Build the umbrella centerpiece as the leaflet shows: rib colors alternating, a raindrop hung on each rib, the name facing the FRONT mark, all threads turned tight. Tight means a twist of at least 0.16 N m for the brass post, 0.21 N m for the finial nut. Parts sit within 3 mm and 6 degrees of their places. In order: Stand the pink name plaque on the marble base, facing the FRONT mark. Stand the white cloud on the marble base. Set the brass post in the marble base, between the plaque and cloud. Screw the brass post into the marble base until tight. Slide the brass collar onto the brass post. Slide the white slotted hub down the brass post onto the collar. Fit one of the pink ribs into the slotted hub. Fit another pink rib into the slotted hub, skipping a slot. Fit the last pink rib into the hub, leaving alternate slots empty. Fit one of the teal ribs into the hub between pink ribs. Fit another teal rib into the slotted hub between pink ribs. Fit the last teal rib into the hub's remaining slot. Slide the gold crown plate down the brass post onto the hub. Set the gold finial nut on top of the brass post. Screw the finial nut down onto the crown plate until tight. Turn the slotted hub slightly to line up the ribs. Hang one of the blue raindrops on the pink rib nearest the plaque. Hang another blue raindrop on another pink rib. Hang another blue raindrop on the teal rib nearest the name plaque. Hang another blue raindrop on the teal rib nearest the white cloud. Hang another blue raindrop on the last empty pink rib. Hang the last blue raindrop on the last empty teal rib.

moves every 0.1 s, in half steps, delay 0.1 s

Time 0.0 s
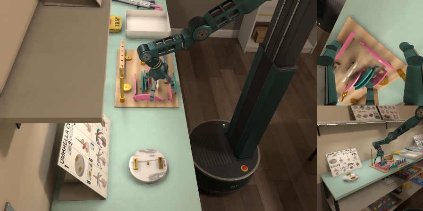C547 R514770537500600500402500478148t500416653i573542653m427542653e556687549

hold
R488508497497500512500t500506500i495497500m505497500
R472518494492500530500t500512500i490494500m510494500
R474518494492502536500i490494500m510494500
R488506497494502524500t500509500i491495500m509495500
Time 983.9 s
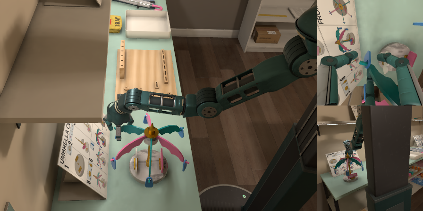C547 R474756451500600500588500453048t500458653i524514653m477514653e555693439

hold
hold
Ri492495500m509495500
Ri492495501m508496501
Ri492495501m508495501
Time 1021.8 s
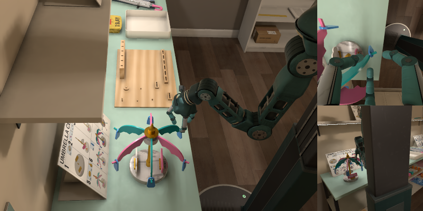C547 R537743455499600500590501457048t500473652i537521652m476514653e609720437

R499500498
R496506493
R492510486
R493512483
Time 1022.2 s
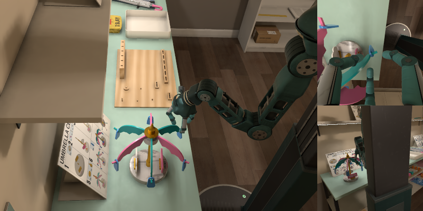C547 R537743454500600500591500458048t500473652i537521652m476514653e609720437

R495508485
R500504487
R503500491
R505500494
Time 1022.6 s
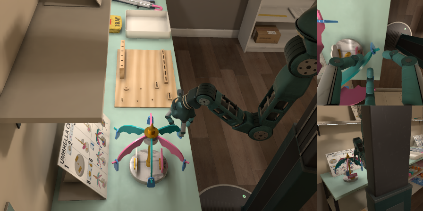C547 R536745451500600500591500457048t500473652i537521652m476514653e609720436

R505500494
R505500494
R504500493t500501501
R504500493
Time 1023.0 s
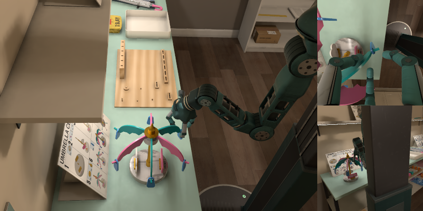C547 R537745450499600500590501457048t500472652i537521652m476514653e610720436

R504500493
hold
R502500499t500501499
R499500504t500501498
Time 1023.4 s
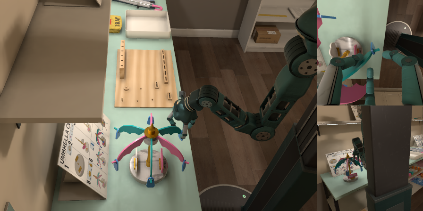C547 R538745449499600500590501457048t500473653i537521652m476514653e611720436

R496500507t500501497
R495500506
Rt500499500
hold
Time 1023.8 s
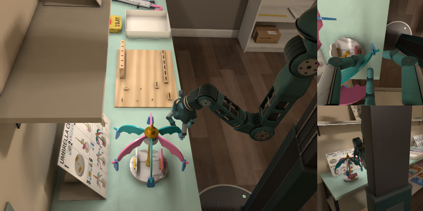C547 R537745450500600500590500457047t500473651i537521652m476514653e610720436

Rt500499502
R500498500
R500484500
R498466501
R494440502501500502500
R488420502497506509500
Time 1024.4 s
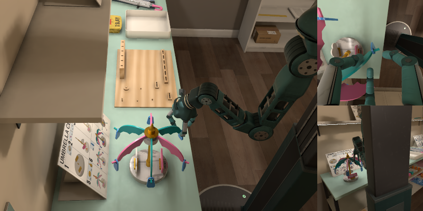C547 R537742450499600500590501457048t500473652i537521652m476514653e609720436

R475412499485526525500
R465422496470546538500
R469442493456558540500
R478462490448562536500
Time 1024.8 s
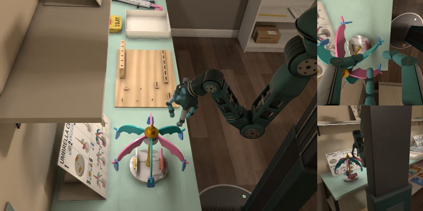C547 R532725449483598491581509442048t500473652i537521652m476514653e601718438

R485476486443564532500
R489482483440564530500
R490488480437564527500
R492492479436562523500
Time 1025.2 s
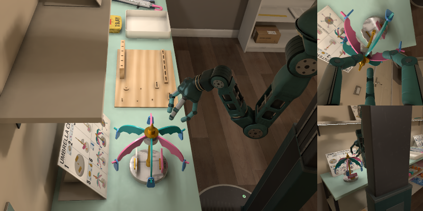C547 R527719446452582470547496412048t500473652i537521652m476514653e607719438

R493496477435560521500
R495498476433560520500
R496498474430560519500
R498496473430558517500
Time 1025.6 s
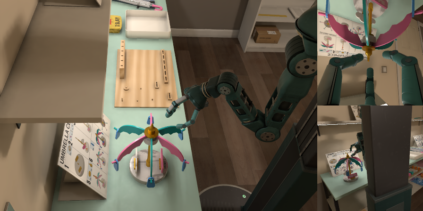C547 R525717441426557465511458410048t500473652i537521652m476514653e619720435

R498496471429558515500
R500496471427556515500
R499498469427556513500
R499498469426554512500
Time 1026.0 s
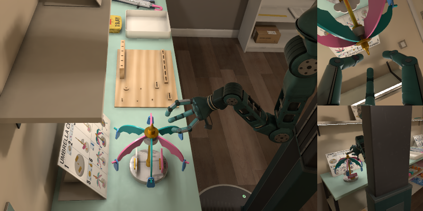C547 R524715436408532477486420442048t500473652i537521652m476514653e630719434

R501498468423552508500
R503500468423552506500
R503504468422552504500
R503506468423552502500
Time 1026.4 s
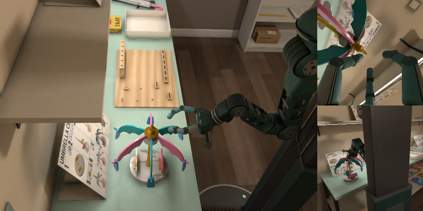C547 R524715430402519500481402498048t500473652i537521652m476514653e635718438

R506508471424550498500
R508510471423550494500
R511514474422552492500
R512518476424554489500
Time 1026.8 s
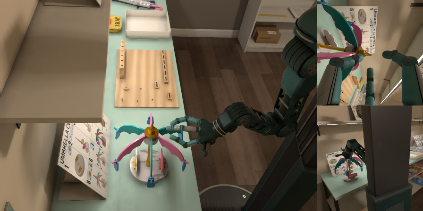C547 R526716424407527524490416554048t500473652i537521652m476514653e631719441

R513518480426554489500
R516520483427556486500
R519520486428556484500
R520522490430558481500
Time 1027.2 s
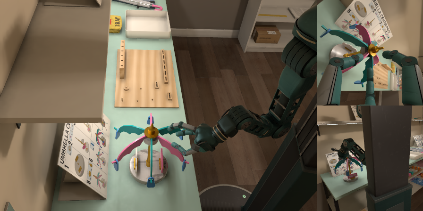C547 R529721420422550537513455588048t500473652i537521652m476514653e626719440

R523524493434560480500
R525528494435562480500
R525534493435562478500
R527540492436562475500
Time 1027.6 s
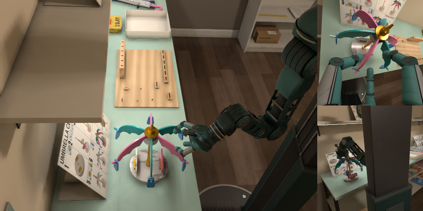C547 R534727418446577534548494588048t500473652i537521652m476514653e621720437

R531552491444558473500
R530560489454550472500
R524556489470532478500
R516542491485516486500
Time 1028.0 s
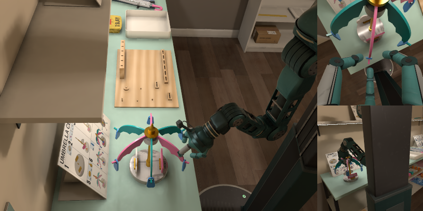C547 R540737416473595516579513559048t500473652i537521652m476514653e622720437

R509522495
hold
R500500500
hold
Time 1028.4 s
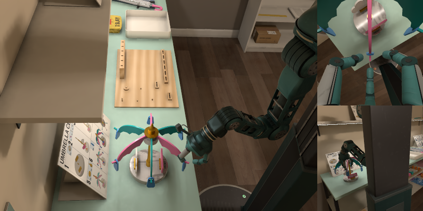C547 R543743415480597511584511553048t500473652i537521652m476514653e624720438

Ri490494500m489506500
Ri489493500
Ri489493500m489506500
Ri493496500m493504500
hold
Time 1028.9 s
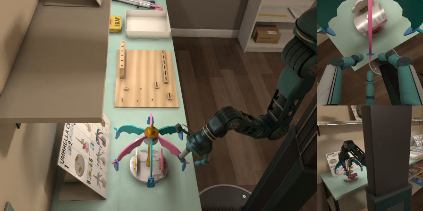C547 R543743415480597511584511553048t500473652i526515653m466520653e624720438

hold
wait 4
R495508504498498501500
R492516507
R492522507
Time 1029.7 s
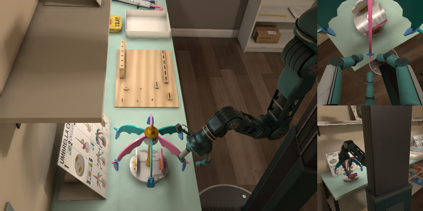C547 R542743415480597511584511553048t500473652i523514653m463521653e624720438

R495524504
R494530502
R493534504
R491538505
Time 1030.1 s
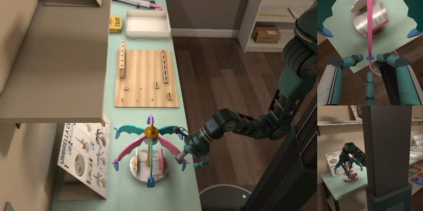C547 R541748416480597510584512554048t500473652i523514653m463521653e625720438

R493538504
R494530502
R496520501
R498510501
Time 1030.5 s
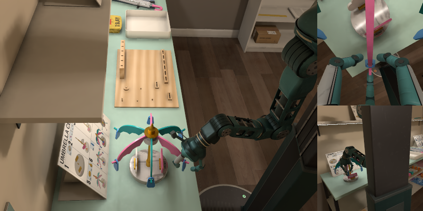C547 R539756416480597510584511554048t500473652i523514653m463521653e627719438

hold
hold
hold
Rt500513501i492496502
hold
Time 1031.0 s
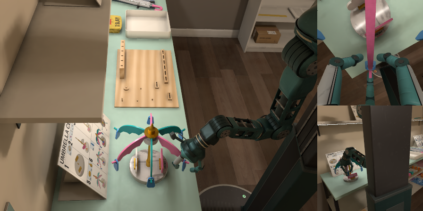C547 R539757416480597510584512554048t500473652i523514653m463521653e627719438

Rt500513500i491495501
Ri491495498
Rt500503499
hold
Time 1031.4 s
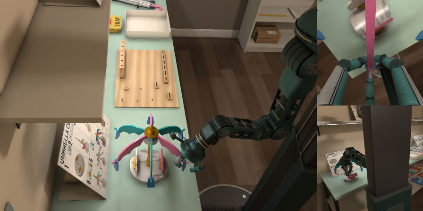C547 R539757416480597510584512554032t500487653i515508654m463521653e627719438

hold
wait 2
R502500499
R504500499
hold
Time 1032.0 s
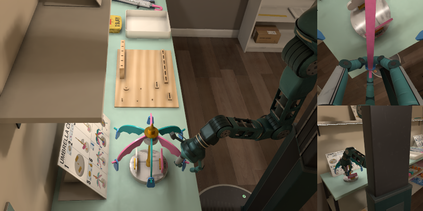C547 R539757416480597510584512554028t500488652i511506653m463521653e627719438

R504500499
hold
hold
hold
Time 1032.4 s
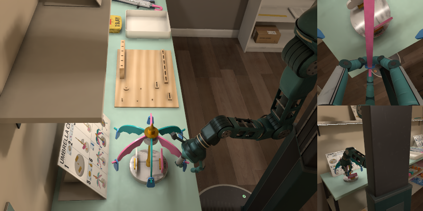C547 R540757416480597510584512554028t500488652i511506653m463521653e628719439

hold
R502498499
R504498499
R505498496
R505498496
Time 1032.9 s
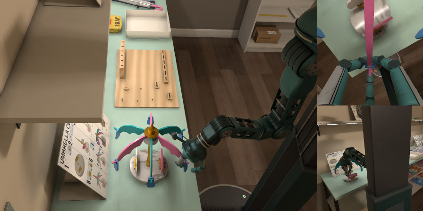C547 R541757416480597510584512554028t500488652i511506653m463521653e628719439

R506498498
R504498499
R504498499
hold
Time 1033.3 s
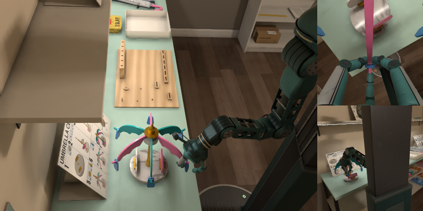C547 R541756415480597510584512554028t500488652i511506653m463521653e628719439

hold
hold
R499498498500504500500
R501498498500508500500
hold
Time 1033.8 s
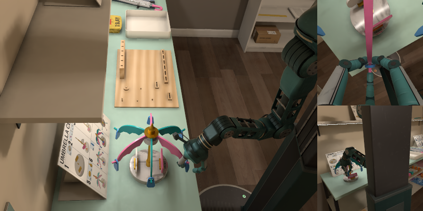C547 R542756415480597510584512553028t500488652i511506653m463521653e629719439

hold
R498500501
hold
R497502503
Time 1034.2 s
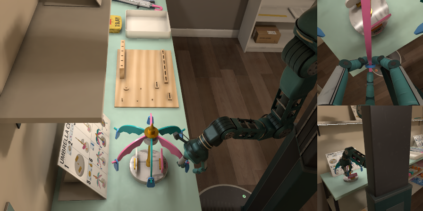C547 R542756415480597511585512551028t500488652i511506653m463521653e628719439

R497502503
R496500501
R496500501
R496500501
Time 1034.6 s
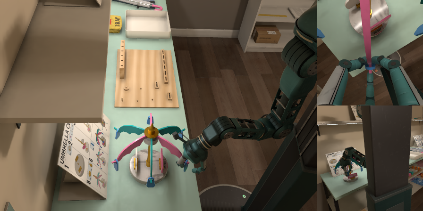C547 R541756416480597511585512551028t500488652i511506653m463521653e628719439

R496500501
R496500501
hold
hold
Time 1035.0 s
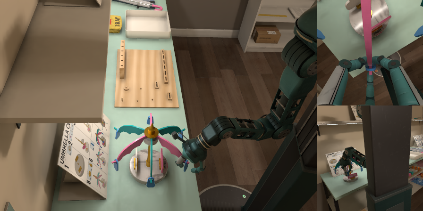C547 R540756416480597511585512551028t500488652i511506653m463521653e627719439

hold
Rt500487500i508505499
hold
Rt500487500i508505500
Ri508505501
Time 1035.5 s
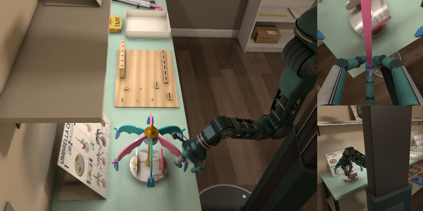C547 R540756416480597511585512551037t500479653i515509652m463521653e627719439

hold
hold
hold
hold
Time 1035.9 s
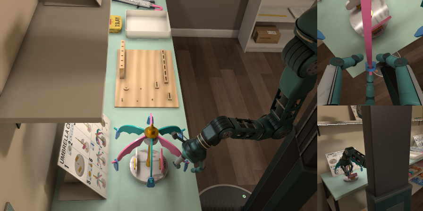C547 R540756416480597511585512551047t500473653i523513653m463521653e627719439

hold
R504484499
R507466496
R510444493
R510428493499502498500
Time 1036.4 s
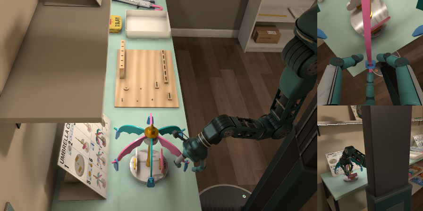C547 R541753416480597511585512551047t500473653i523513653m463521653e627719439

R493408498499502496500
R468394505501500496500
R438392516500500494500
R415400530498500492500
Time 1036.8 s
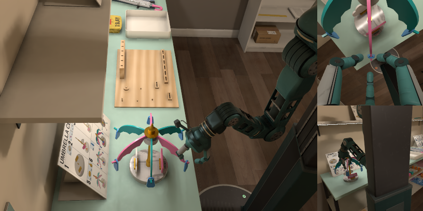C547 R540735415481598511586511550048t500473653i523513653m463521653e616720435

R402408544
R401414554497500497500
R406426570497502497500
R411442585497502497500
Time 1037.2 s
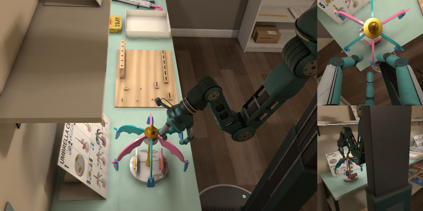C547 R522716423485598509586509550048t500473653i523513653m463521653e585714432

R421470601498502494500
R434500614498502492500
R456536618497502490500
R477564618497502490500
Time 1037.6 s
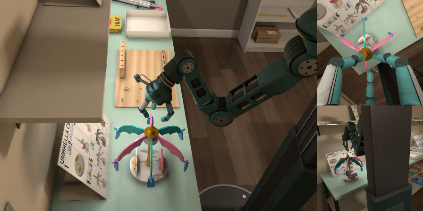C547 R505709442490599507587506549048t500473653i523513653m463521653e568704442

R498586605495502491500
R511596593495502491500
R519604571496500493500
R521602550494498495500
